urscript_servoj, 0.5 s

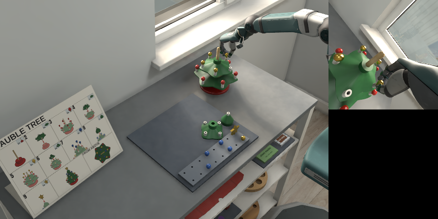R joints 7 28 89 25 -11, 696 -65 153, 1 -12 -99, 100 4 0, 10, tips 15 35 124, 24 61 125, 6 60 125. Torso joints 585. Camera -146 1190 1195, 52 -52 -68, -71 -71 0
servoj([0.1147, 0.4894, 1.5578, 0.4359, -0.1987])
rq_move(229)
set_thumb([0.015, 0.035, 0.124])
set_index([0.024, 0.061, 0.125])
set_middle([0.006, 0.060, 0.125])
set_torso([0.585])

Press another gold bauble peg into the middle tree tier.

servoj([0.1149, 0.5002, 1.5625, 0.4232, -0.1988])
rq_move(255)
set_thumb([0.018, 0.061, 0.113])
set_index([0.022, 0.047, 0.120])
set_middle([0.006, 0.048, 0.119])
